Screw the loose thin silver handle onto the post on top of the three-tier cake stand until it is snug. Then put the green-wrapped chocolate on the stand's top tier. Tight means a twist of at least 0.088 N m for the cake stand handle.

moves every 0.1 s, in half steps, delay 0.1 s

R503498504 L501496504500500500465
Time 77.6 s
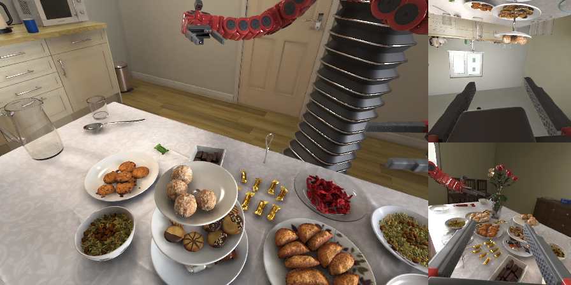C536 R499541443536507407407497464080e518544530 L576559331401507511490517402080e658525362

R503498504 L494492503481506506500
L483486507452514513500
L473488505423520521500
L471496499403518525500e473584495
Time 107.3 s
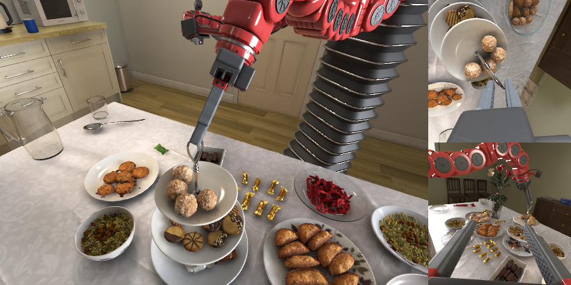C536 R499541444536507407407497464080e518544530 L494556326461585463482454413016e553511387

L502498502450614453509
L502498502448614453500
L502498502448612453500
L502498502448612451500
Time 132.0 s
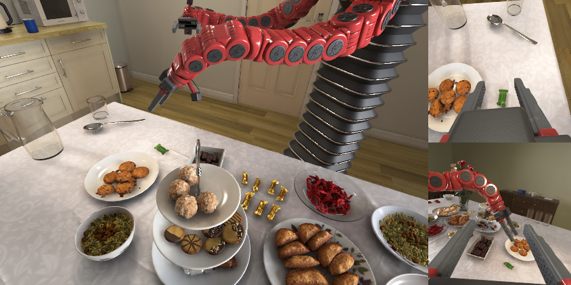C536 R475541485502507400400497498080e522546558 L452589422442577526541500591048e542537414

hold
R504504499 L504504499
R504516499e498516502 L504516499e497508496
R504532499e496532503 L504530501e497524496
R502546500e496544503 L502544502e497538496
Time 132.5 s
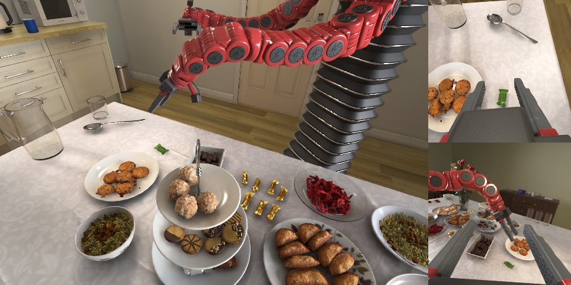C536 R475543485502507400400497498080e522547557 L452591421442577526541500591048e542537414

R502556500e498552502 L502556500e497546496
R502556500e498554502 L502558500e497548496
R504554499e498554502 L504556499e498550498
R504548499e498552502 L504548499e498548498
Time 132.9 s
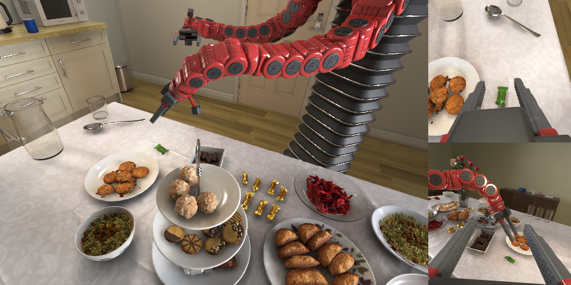C536 R474553485502507400400497498080e522556558 L452602422442577526541500591048e542546413

R504550499e498552502 L504550499e498548498
R504550499e496552503 L502548500e496548499
R502552500e496552503 L502552500e496548499
R502548500e496550503 L502548500e496546499
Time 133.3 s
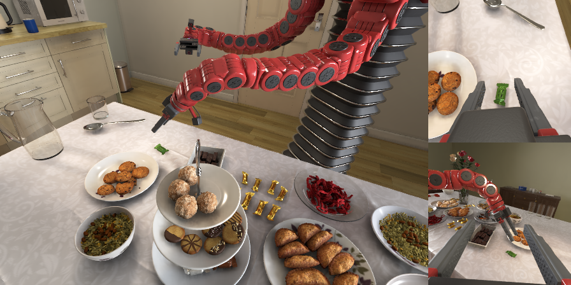C536 R475563485502507400400497498080e522566558 L452612421442577526541500591048e542556413

R504548499e498550502 L504548501e498546498
R504548499e498550502 L504548501e498548498
R504550499e498552502 L504550499e498548498
R502548500e496550503 L502546500e496546499
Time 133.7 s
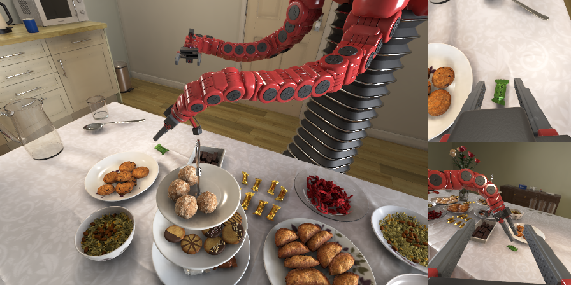C536 R475572485502507400400497498080e522576558 L453621422442577526541500591048e542565413

R502540500e496544503 L502538500e496542499
R502526500e496532503 L502526502e496530499
Re496518501
hold
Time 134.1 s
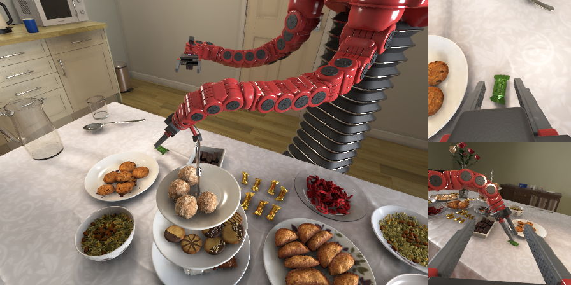C536 R475579485502507400400497498080e522584558 L452628422442577526541500591048e542574413

hold
hold
L500510500500502500490
L498520498
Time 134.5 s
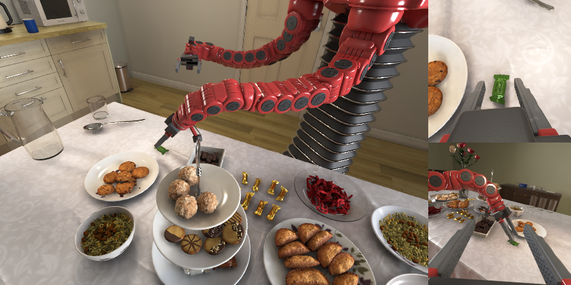C536 R475579485502507400400497498080e522585558 L452628422442577526541500591048e542575413

L498530498500502500500
L498528498500502502500
L500526500
L502518498
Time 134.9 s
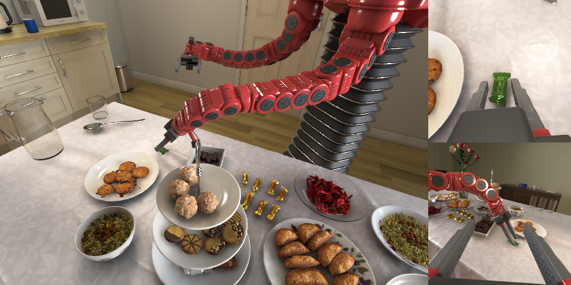C536 R475580485502507400400497498080e522585558 L451634421442577527543500590038e540574412

L502510500
hold
L504500501
hold
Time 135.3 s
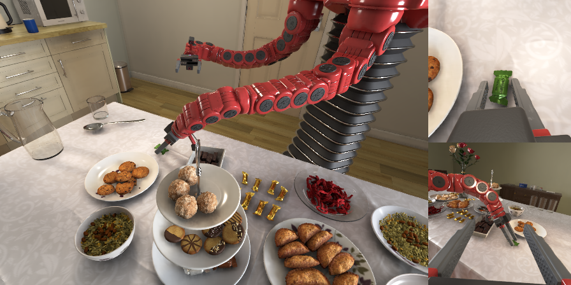C536 R475580485502507400400497498080e522585558 L451636421442576527543500590038e540575412

hold
L504498499500500500497
hold
hold
L502496502
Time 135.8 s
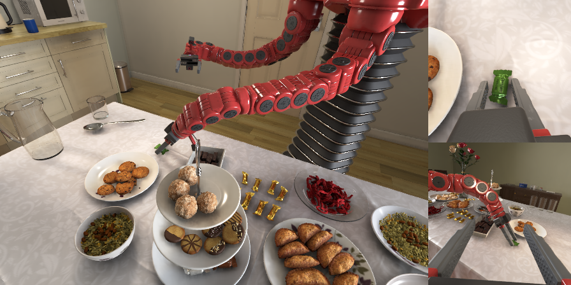C536 R475580485502507400400497498080e522585558 L451636421442576527543500590035e540575412

L502496502500500500497
hold
L504498501500500500497
hold
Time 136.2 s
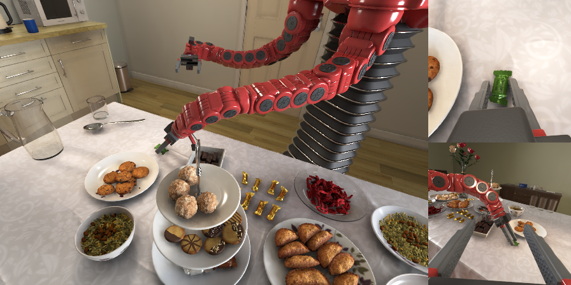C536 R475580485502507400400497498080e522585558 L451636421442577527543500590029e540574412

L504498501500500500497
hold
L504498499500500500497
hold
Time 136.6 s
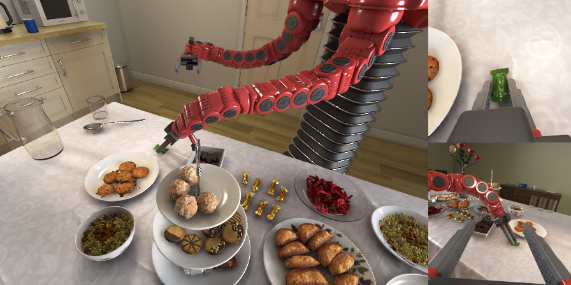C536 R475580485502507400400497498080e522585558 L451636421442577527543500590025e540575412

hold
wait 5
L507474497498500500500
L514446489496500501500
L527416470492498500500
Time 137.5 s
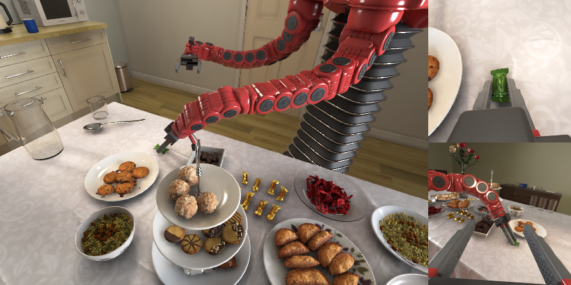C536 R475580485502507400400497498080e522585558 L452635421442577527543500590024e540575412

L541396451489494496500
L556392430490488492500
L564394418492482489500
L569402405493476487500
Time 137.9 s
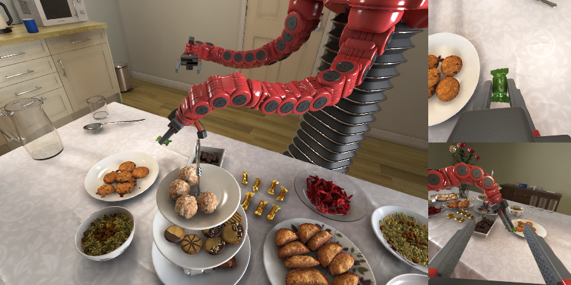C536 R475580485502507400400497498080e522585558 L458619414442579521539505592024e545574412

L574410400497470486500
L577416395502462487500
L579420393504458489500
L580424389506454491500e535442450
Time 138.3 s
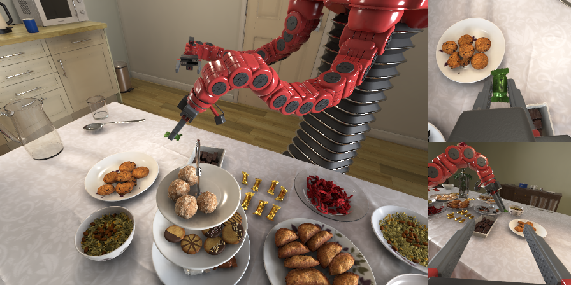C536 R475580485502507400400497498080e522585558 L471602396445583508522505597024e549567408

L581428384509450492500e548432444
L583430382509446496500e560430441
R504498499 L583436382508444498500e567430436
L580442378508442498500e572430431
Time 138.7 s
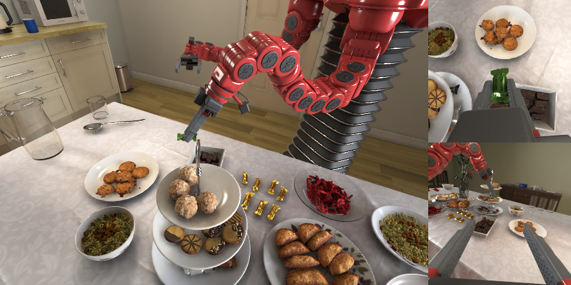C536 R475580485502507400400497498080e522585558 L485589376448585496491499600024e557557399

R504498499 L580446375506442501500e574432429
L578458369504444501500e560448433
L570468368498448502500e551454439
R500498502 L551486376494458501500e533468451
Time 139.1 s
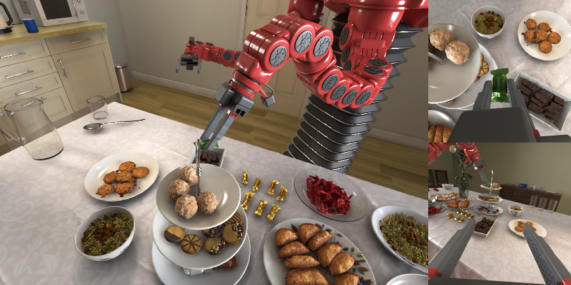C536 R475580485502507400400497498080e522585557 L499580354452586481457496590024e569545387

L534502390490470500500e520478457
L511518418489484498500
R502496500 L494524448491494498500
L489518476494500499500
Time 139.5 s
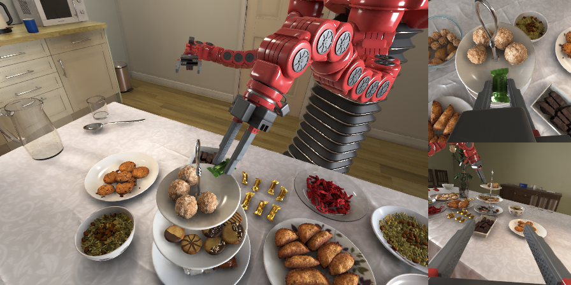C536 R475580485502507400400497498080e521585558 L506580333458585468438499579024e574541379

hold
hold
hold
hold
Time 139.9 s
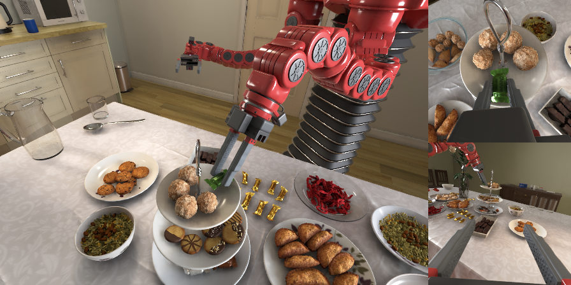C536 R475579484502507400400497498080e522585557 L505582330459584466438502579024e574541378

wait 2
L499498504
hold
L498498502
hold
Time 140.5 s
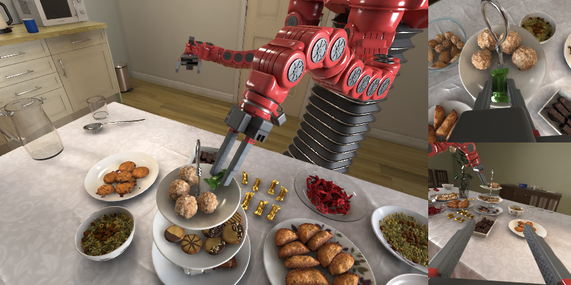C536 R475579485502507400400497498080e522585558 L505583330458584465438502579024e573541378

hold
hold
L498502500
L496510499
L495516497
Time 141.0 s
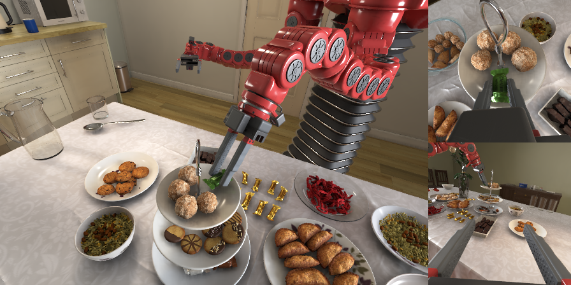C536 R475579485502507400400497498080e522585558 L504583330458584466438502579024e573541378

L497516496
L500512498
L502508502
L502504502
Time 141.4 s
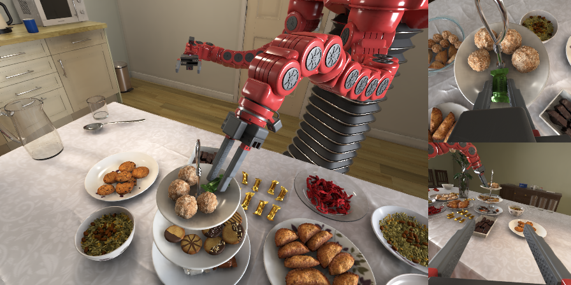C536 R475579485502507400400497498080e522585558 L503586329458584465439502579024e572542378

hold
hold
hold
L502500502500500498512
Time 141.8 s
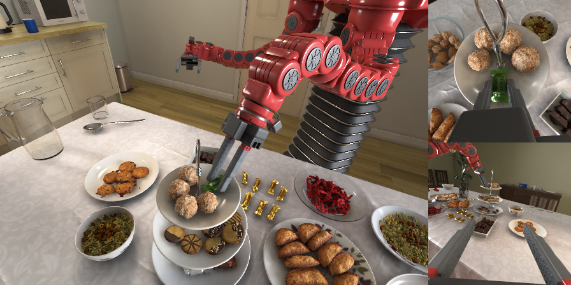C536 R475579485502507400400497498080e522585558 L503586329458584465439502579024e572543378

L502496502
L505486505
L510470510500500502500
L522456518
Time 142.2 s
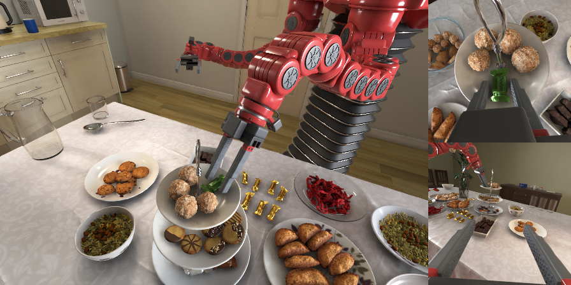C536 R475580484502507400400497498080e522585558 L503585329459584465439503579036e572542379

L536446528500500502534
L555438540498500502500
L570430554499502504500e533506543
L574436557499502504500e509516559
